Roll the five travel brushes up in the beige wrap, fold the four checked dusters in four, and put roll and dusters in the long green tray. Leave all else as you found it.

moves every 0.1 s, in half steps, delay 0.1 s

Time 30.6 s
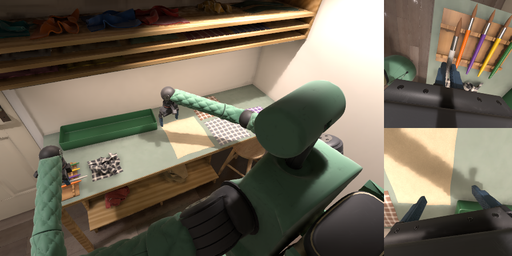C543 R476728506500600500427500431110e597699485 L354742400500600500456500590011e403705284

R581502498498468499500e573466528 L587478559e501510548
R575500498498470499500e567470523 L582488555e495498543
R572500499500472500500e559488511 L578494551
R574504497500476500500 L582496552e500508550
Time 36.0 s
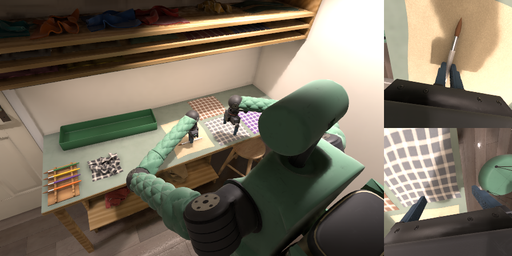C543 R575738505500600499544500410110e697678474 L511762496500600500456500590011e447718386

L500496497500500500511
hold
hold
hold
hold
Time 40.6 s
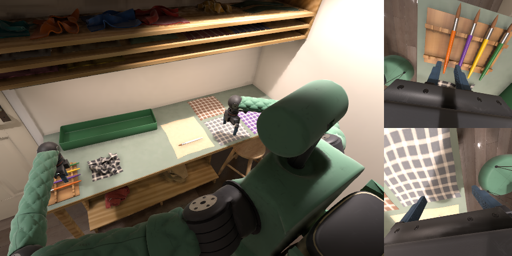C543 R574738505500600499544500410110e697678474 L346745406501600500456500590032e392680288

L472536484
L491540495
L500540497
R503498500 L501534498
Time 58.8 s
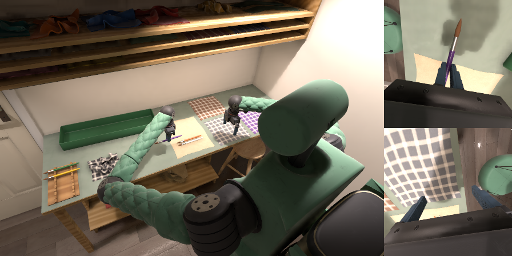C543 R575739505500600499544500410110e697678474 L477744482500600500456500590011e423708367

L585510542
L593516545
L590520543
L581524538
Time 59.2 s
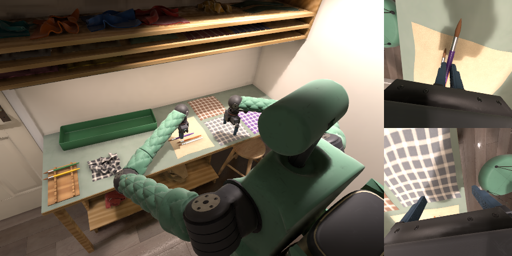C543 R575739505500600499544500410110e697678474 L497748492500600499456500590011e436711381

L568524532
L541522517
L520520507
L506520500
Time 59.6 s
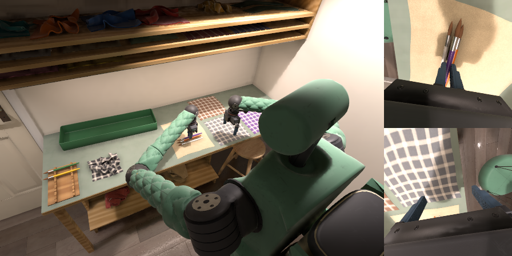C543 R575739505500600499544500410110e697678474 L509754498500600500456500590011e447714389

L501518498
L501516498
L501512498
L501506498
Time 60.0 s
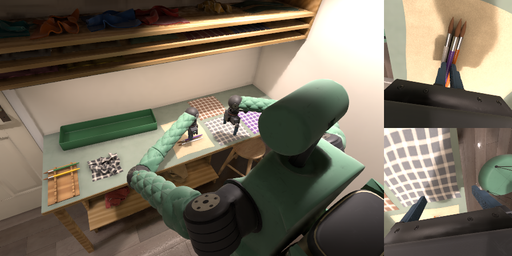C543 R575739505500600499544500410110e697678474 L510759499500600500456500590011e448715389

hold
hold
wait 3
L497498495
hold
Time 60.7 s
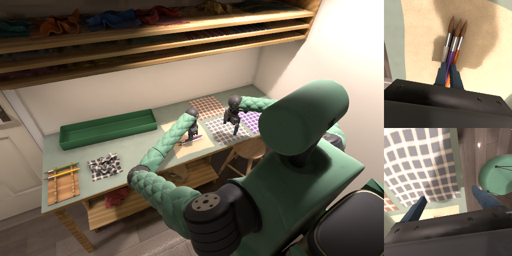C543 R575739505500600499544500410110e697678474 L510759499500600500456500590011e448716388

hold
hold
L498496499500500500506
hold
hold
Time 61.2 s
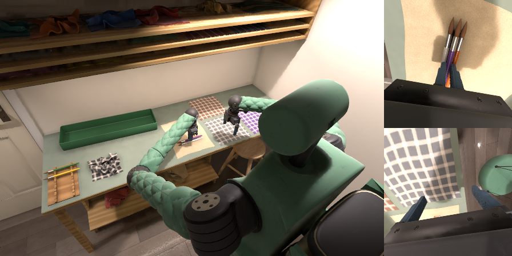C543 R575739505500600499544500410110e697678474 L509759498500600500456500590011e448716388

hold
hold
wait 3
L500480497
L498462496
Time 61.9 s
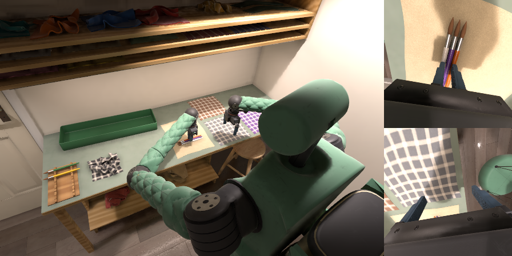C543 R575739505500600499544500410110e697678474 L509759498500600500456500590017e448716388

L495454496
L492458493500500500505
L476462485
L456466475500500500509
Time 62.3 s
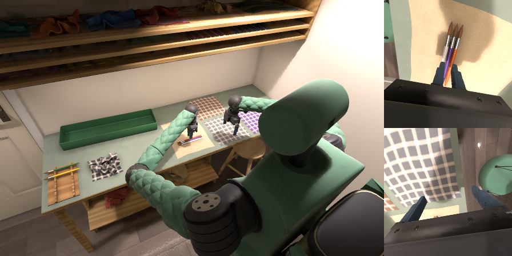C543 R575739505500600499544500410110e697678474 L509751498500600500456500590017e446713389

L431472464
L413474454500500500504
L405478451e441484449
L402482448
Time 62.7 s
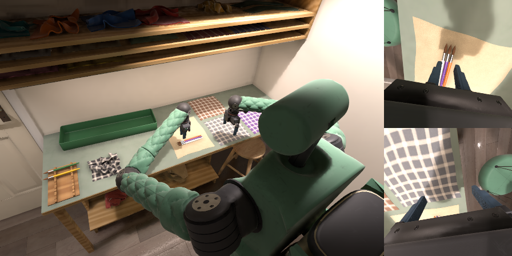C543 R575739505500600499544500410110e697678474 L495745491500600500456500590030e436711381

L401486449
L405490451
L406492453
L407492455500500500503
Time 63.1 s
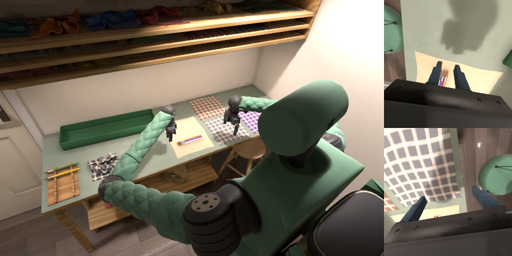C543 R575738505500600499544500410110e697678474 L473743481500600500456500590030e422708366

L410492457
L406494459
L405496461
L406494462
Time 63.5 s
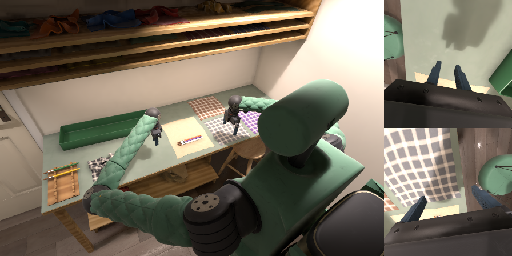C543 R575739505500600499544500410110e697678474 L452742472500600500456500590033e412705352

L405494461
L403496462
L402496464
L404494465
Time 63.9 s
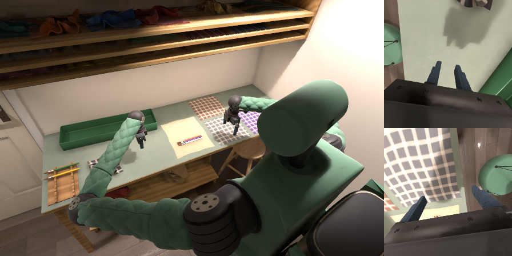C543 R575739505500600499544500410110e697678474 L431741464500600500456500590033e405700340

L405494463
L402496464
L404496465
L402496464e484476476
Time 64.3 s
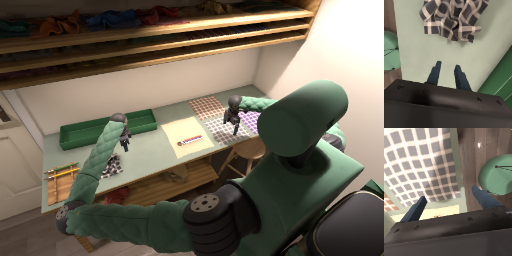C543 R575739505500600499544500410110e697678474 L410741457500600500456500590033e401696330

L405496463
L406496462
L405496461
L408496460
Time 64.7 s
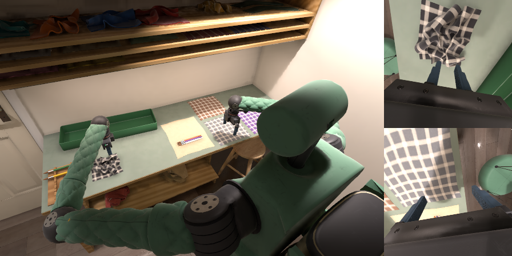C543 R575739505500600499544500410110e697678474 L388740449500600500456500590033e397691322

L409496462
L407496457
L410496457
L410498454
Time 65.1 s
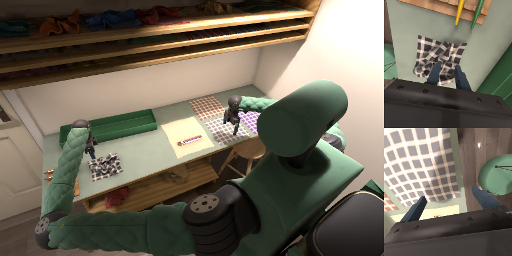C543 R574738505500600499544500410110e697678474 L367740441500600500456500590033e395687317

L407504452
L404510449
L407516452e498490509
L410522452
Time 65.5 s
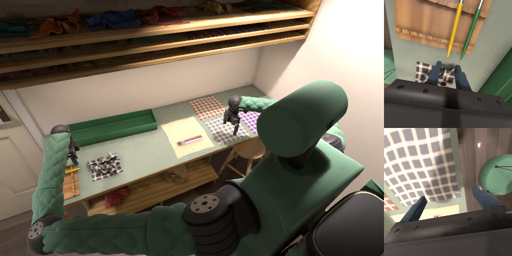C543 R574738505500600499544500410110e697678474 L346742431500600500456500590033e393685313

L426526460
L448532471
L472536484
L491540492
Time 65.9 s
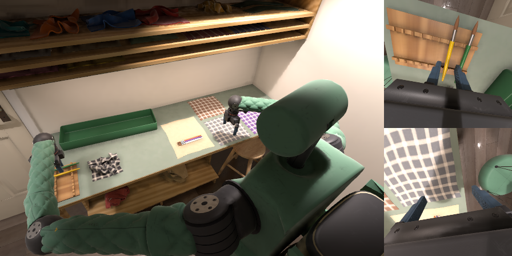C543 R574738505500600499544500410110e697678474 L329749423500600500456500590033e393684313

L500540497
L501534498
L503520500
L503504500500500500500
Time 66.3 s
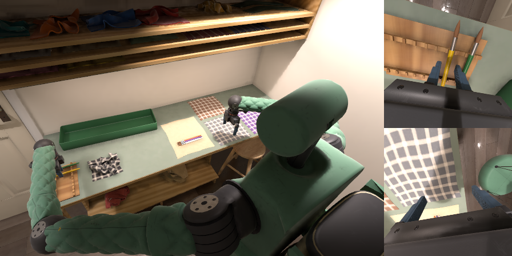C543 R574738505500600499544500410110e697678474 L327758422500600500456500590033e394687314

hold
hold
hold
hold
L503496500
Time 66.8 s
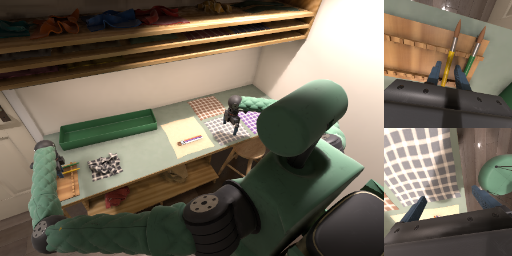C543 R574738505500600499544500410110e697678474 L328759422500600500456500590033e395688314

L504496501
hold
hold
hold
L501496498500500500475
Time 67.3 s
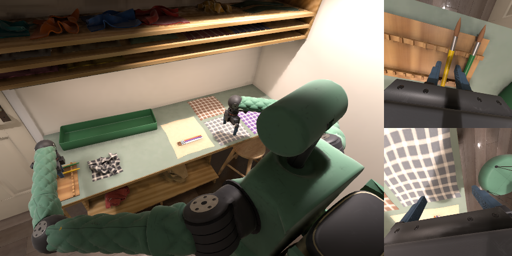C543 R574738505500600499544500410110e697678474 L328759422500600500456500590033e395688315

hold
hold
hold
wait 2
L506476500
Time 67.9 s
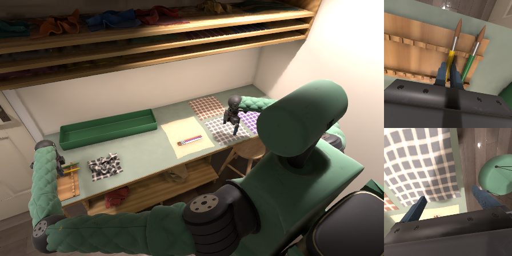C543 R574738505500600499544500410110e697678474 L328759422500600500456500590011e395688315

L507458501
L510448501
L516450503
L532454512
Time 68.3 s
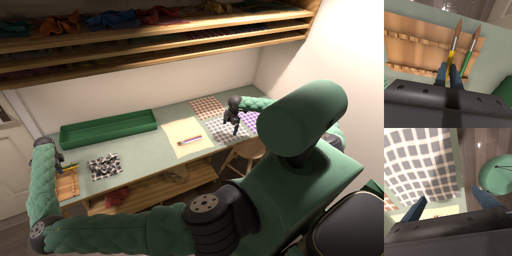C543 R574738505500600499544500410110e697678474 L329752422500600500456500590011e394686313

L553460519e496490507
L576464525e498496506
L592468531
L603478536
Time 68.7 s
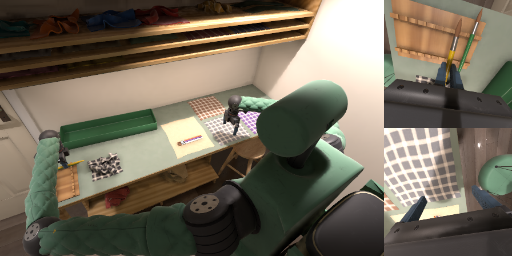C543 R574738505500600499544500410110e697678474 L340743426500600500456500590011e393683310

L603482536
L602490535
L600496533
L599498532
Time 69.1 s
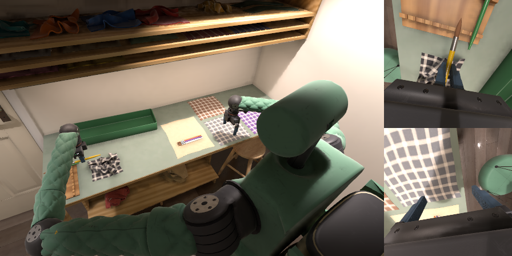C543 R574738505500600499544500410110e697678474 L362740434500600500456500590011e393686311

L596498529
L596498529e510516535
L600500531
L597498531
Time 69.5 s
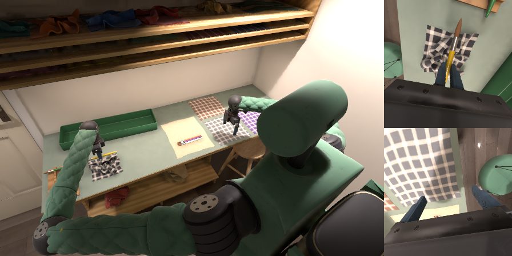C543 R574738505500600499544500410110e697678474 L383740441500600500456500590011e395689314

L597500531
L602500532
L600500531
L597500531
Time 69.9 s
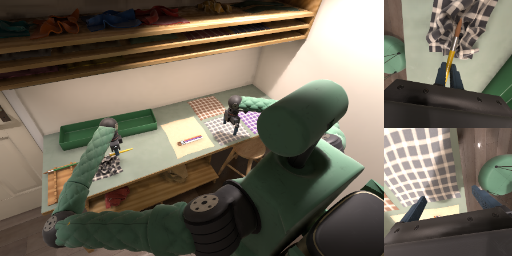C543 R575739505500600499544500410110e697678474 L405741448500600500456500590011e398694321

L600502531
L599502529
L597500531
L595500531
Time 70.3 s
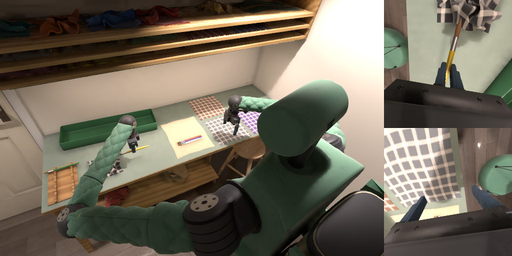C543 R575739505500600499544500410110e697678474 L427742455500600500456500590011e403700331

L595502531
L595502531e532520564
L593502533e535518567
L590504533e538520567
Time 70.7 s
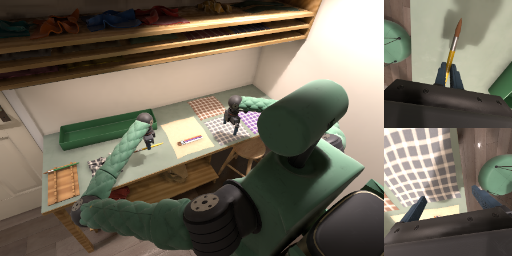C543 R575739505500600499544500410110e697678474 L446742461500600500456500590011e409704343

L590504533
L589502534
L588502536
L584504535
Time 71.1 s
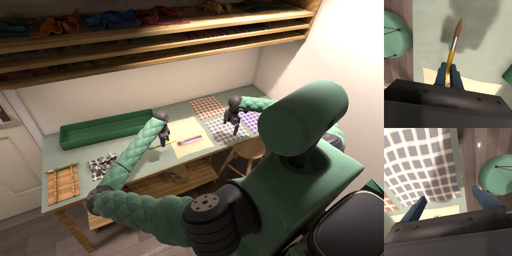C543 R575739505500600499544500410110e697678474 L469744470500600500456500590011e417709356

L582506536
L585508539
L588514541
L590522543
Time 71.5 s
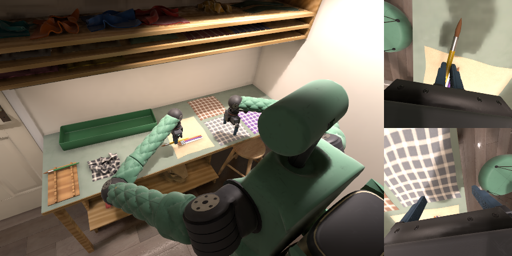C543 R575739505500600499544500410110e697678474 L488746479500600500456500590011e427712370

L588528541
L579532536
L565532529
L540528518
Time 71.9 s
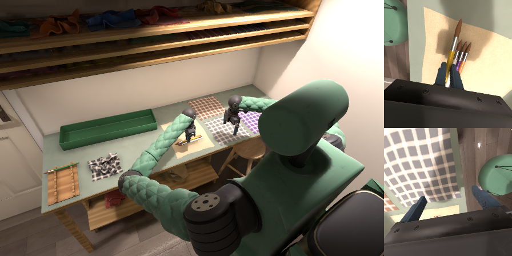C543 R575739505500600499544500410110e697678474 L507752488500600499456501590011e441716382

L518522507
L506520500
L504520498
L501516498
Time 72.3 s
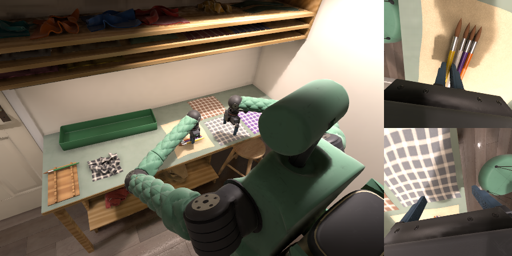C543 R575739505500600499544500410110e697678474 L513759491500600500456500590011e446718384

L501512498
hold
L500500497
hold
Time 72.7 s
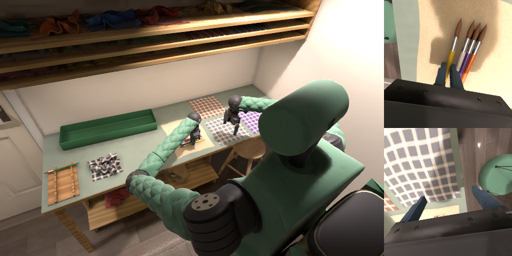C543 R575739505500600499544500410110e697678474 L514762491500600500456500590011e447719384

hold
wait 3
L497496497
hold
hold
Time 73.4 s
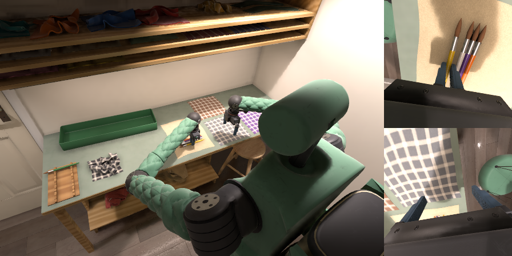C543 R575739505500600499544500410110e697678474 L513762491500600500456500590011e447719384

hold
L500498497500500500506
hold
hold
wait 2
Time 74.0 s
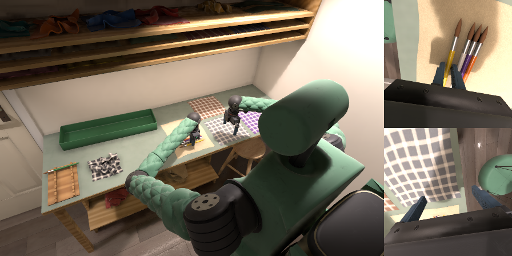C543 R575739505500600499544500410110e697678474 L513762491500600500456500590017e447719384

hold
L500480497
L498464496
L495456496
L492456493500500500504
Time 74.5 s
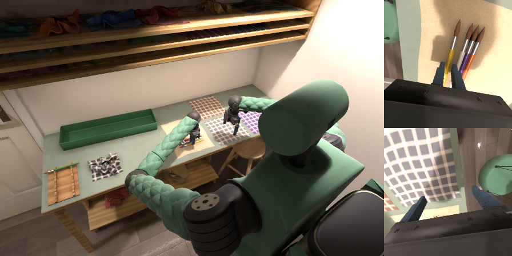C543 R575739505500600499544500410110e697678474 L513758491500600500456500590017e446718384

L479460487
L463462479500500500508
L438464468
L419466457500500500504
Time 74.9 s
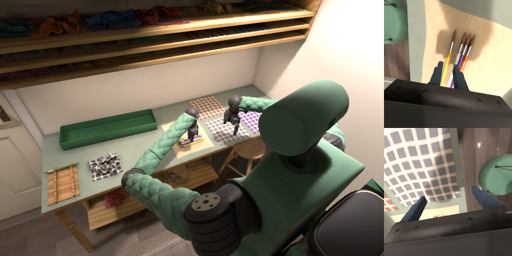C543 R575739505500600499544500410110e697678474 L508750488500600500456500590025e442715383

L407470452
L405474451500500500503
L405482451
L408486453
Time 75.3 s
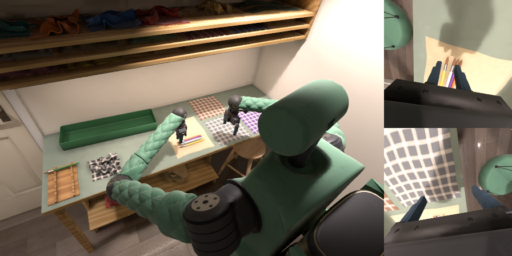C543 R575738505500600499544500410110e697678474 L489744479500600500456500590032e428712370

L411490456
L412492461
L409494464e461476453
L407494467
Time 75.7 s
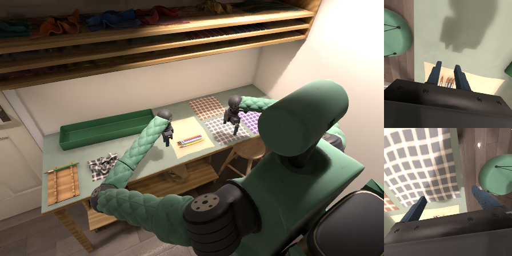C543 R575739505500600499544500410110e697678474 L469742470500600500456500590032e417709357

L404494473
L405494476
L403494478
L399494479
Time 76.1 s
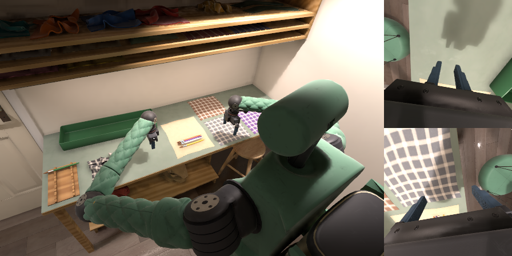C543 R575739505500600499544500410110e697678474 L448741465500600500456500590032e409704345

L397494482
L401494486
L400496485
L398496484
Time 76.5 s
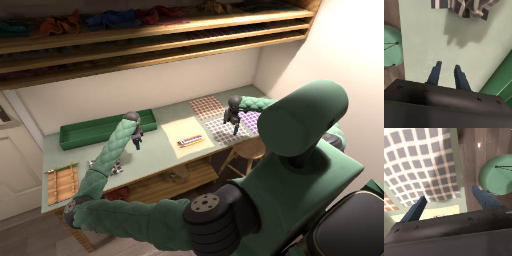C543 R575739505500600499544500410110e697678474 L426741461500600500456500590032e404699337

L398496484
L398496487
L400496485
L401494484
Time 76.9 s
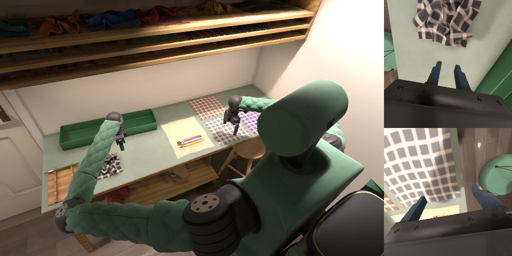C543 R575739505500600499544500410110e697678474 L403741459500600500456500590032e400695332

L402494482
L402496479
L402498476
L407498476e493480508
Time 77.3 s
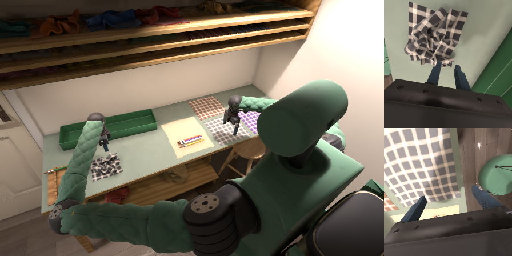C543 R575739505500600499544500410110e697678474 L381740455500600500456500590032e398691330

L407496470
L408494466
L413498463
L412498459
